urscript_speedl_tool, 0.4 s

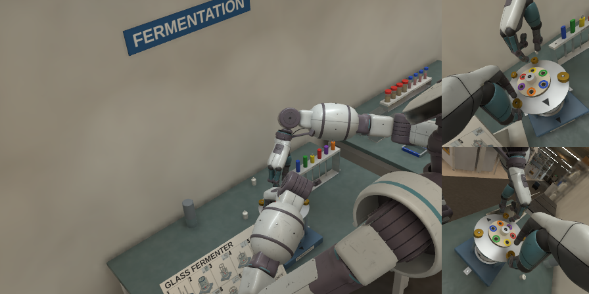R 98 1134 1415, -1 100 -2, -58 -2 -81, 19, tips 21 31 153, 22 86 154, 9 55 93. L 70 1165 1253, -2 100 0, 61 1 -79, 18, tips 21 -31 153, 23 -85 155, 9 -54 92. Base. Camera 1378, -7 55 83, 99 12 0

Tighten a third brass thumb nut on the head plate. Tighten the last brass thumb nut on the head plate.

speedl(in_tool([-0.014, -0.004, 0.055, 0.00, 0.00, -0.10]), a=5) # right
rq_move(215) # right
set_thumb([0.000, 0.000, 0.000]) # right
set_index([0.000, 0.000, 0.000]) # right
set_middle([0.000, 0.000, 0.000]) # right
speedl(in_tool([0.000, 0.000, 0.000, 0.00, 0.00, 0.00]), a=5) # left
rq_move(216) # left
set_thumb([0.000, 0.000, 0.000]) # left
set_index([0.000, 0.000, 0.000]) # left
set_middle([0.000, 0.000, 0.000]) # left
set_base([0.000, 0.000, 0.000])
